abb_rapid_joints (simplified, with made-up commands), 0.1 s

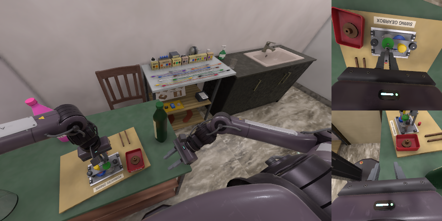R joints -2 70 -24 124 -52 12 30, 320 -131 91, 1 77 -64, 100 -1 0, 40. L joints 96 33 -113 101 -69 1 -18, 460 133 84, 0 0 -100, -9 100 0, 12. Torso joints 702. Base. Camera 128 -33 662, 62 -27 -73, -40 -92 0
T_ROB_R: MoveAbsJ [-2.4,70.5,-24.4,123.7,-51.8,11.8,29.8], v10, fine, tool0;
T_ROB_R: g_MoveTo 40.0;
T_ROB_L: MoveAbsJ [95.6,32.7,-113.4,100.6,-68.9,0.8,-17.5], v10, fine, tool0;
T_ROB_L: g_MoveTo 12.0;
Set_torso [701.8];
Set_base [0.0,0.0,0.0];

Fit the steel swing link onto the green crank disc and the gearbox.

T_ROB_L: MoveAbsJ [95.1,32.5,-113.6,100.3,-68.5,0.5,-17.7], v50, fine, tool0;
T_ROB_L: g_MoveTo 6.9;
